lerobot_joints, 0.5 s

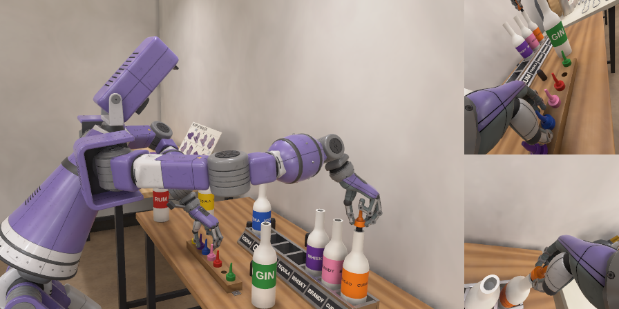R joints 127 53 -91 63 -114 69 -135, 667 -449 284, 0 0 -100, 84 -54 -1, 21, tips 16 27 125, 24 64 126, 6 63 125, -10 43 56. L joints -62 144 55 124 24 -44 76, 412 25 59, 0 0 -100, -72 70 0, 41, tips 15 -18 124, 24 -74 126, 6 -74 125, -10 -40 66. Torso joints 383. Base. Camera -121 -1278 703, 42 88 -22, 90 -43 2
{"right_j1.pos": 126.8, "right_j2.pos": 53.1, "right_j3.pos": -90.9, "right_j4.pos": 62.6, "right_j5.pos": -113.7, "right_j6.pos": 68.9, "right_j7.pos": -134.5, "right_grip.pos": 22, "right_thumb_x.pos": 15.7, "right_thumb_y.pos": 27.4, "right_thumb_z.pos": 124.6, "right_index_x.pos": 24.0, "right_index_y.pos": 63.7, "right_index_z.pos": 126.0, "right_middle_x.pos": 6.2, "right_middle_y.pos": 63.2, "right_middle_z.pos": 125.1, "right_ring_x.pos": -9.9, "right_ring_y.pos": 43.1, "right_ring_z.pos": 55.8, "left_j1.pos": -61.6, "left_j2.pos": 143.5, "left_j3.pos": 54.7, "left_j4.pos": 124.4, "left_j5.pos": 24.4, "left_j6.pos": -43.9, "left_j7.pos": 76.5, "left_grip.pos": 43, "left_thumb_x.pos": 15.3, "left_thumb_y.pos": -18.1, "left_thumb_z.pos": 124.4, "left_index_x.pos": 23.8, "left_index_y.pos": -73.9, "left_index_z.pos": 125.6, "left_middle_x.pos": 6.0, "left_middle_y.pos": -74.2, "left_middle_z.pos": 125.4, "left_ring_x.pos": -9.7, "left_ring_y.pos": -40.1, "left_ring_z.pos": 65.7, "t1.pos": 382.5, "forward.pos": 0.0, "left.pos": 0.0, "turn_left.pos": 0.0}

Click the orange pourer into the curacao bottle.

{"right_j1.pos": 125.3, "right_j2.pos": 53.4, "right_j3.pos": -91.1, "right_j4.pos": 63.0, "right_j5.pos": -114.2, "right_j6.pos": 67.4, "right_j7.pos": -133.6, "right_grip.pos": 6, "right_thumb_x.pos": 19.0, "right_thumb_y.pos": 55.6, "right_thumb_z.pos": 114.5, "right_index_x.pos": 21.2, "right_index_y.pos": 46.7, "right_index_z.pos": 120.0, "right_middle_x.pos": 5.5, "right_middle_y.pos": 51.2, "right_middle_z.pos": 120.1, "right_ring_x.pos": -9.9, "right_ring_y.pos": 42.7, "right_ring_z.pos": 55.8, "left_j1.pos": -64.2, "left_j2.pos": 143.9, "left_j3.pos": 54.6, "left_j4.pos": 122.6, "left_j5.pos": 21.8, "left_j6.pos": -43.4, "left_j7.pos": 77.1, "left_grip.pos": 25, "left_thumb_x.pos": 15.4, "left_thumb_y.pos": -25.6, "left_thumb_z.pos": 124.4, "left_index_x.pos": 23.8, "left_index_y.pos": -62.1, "left_index_z.pos": 125.6, "left_middle_x.pos": 5.9, "left_middle_y.pos": -64.6, "left_middle_z.pos": 125.4, "left_ring_x.pos": -9.7, "left_ring_y.pos": -39.9, "left_ring_z.pos": 66.2, "t1.pos": 382.5, "forward.pos": 0.0, "left.pos": 0.1, "turn_left.pos": 0.0}
